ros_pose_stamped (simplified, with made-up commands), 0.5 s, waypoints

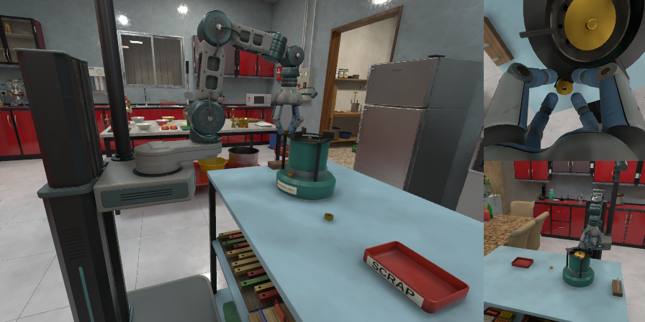R 540 28 236, 0 0 -100, -92 -39 0, 38, tips 0 -28 157, 28 0 158, 0 29 158, -28 0 157. Base. Camera 72 -758 374, 33 90 -29, 94 -34 2
pose: {position: {x: 0.5403, y: 0.0278, z: 0.2358}, orientation: {x: 0.835, y: -0.550, z: 0.000, w: 0.002}}
gripper: {position: 0.0376}
thumb: {thumb_x: 0.0000, thumb_y: -0.0280, thumb_z: 0.1571}
index: {index_x: 0.0284, index_y: 0.0000, index_z: 0.1575}
middle: {middle_x: 0.0000, middle_y: 0.0287, middle_z: 0.1578}
ring: {ring_x: -0.0281, ring_y: 0.0000, ring_z: 0.1573}
base: {forward: 0.0000, left: 0.0000, turn_left: 0.000}

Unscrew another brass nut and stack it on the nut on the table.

pose: {position: {x: 0.5402, y: 0.0278, z: 0.2355}, orientation: {x: 0.835, y: -0.550, z: 0.001, w: 0.001}}
gripper: {position: 0.0251}
thumb: {thumb_x: 0.0000, thumb_y: -0.0222, thumb_z: 0.1571}
index: {index_x: 0.0215, index_y: 0.0000, index_z: 0.1576}
middle: {middle_x: 0.0000, middle_y: 0.0203, middle_z: 0.1578}
ring: {ring_x: -0.0216, ring_y: 0.0000, ring_z: 0.1573}
